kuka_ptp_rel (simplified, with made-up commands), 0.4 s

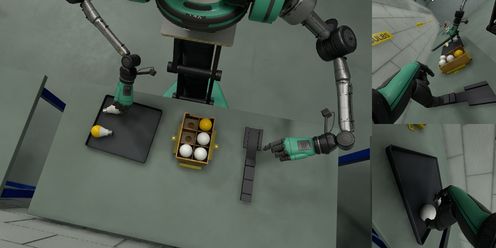R joints -17 62 -35 130 -16 -64 40, 319 -281 908, 18 -50 -85, 94 34 0, 34, tips 15 13 124, 15 81 125, 6 43 73, -10 40 65, -21 39 58. L joints 8 61 -6 81 121 -80 -88, 413 362 1034, 11 -36 -93, -23 90 -38, 43, tips 15 -7 124, 15 -86 126, 7 -44 74, -10 -40 66, -21 -39 59. Torso joints 418. Base. Camera 651 85 1941, -28 -6 -96, -20 98 -1

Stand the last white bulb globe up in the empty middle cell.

R: PTP_REL {A1 -0.13, A2 -0.50, A3 -0.11, A4 -3.60, A5 -0.96, A6 3.25, A7 1.01}
R: GRIP(36.1)
R: SET_thumb({thumb_x -0.2, thumb_y -2.5, thumb_z 0.0})
R: SET_index({index_x 0.0, index_y 1.7, index_z 0.0})
R: SET_ring({ring_x 0.1, ring_y -0.3, ring_z 1.0})
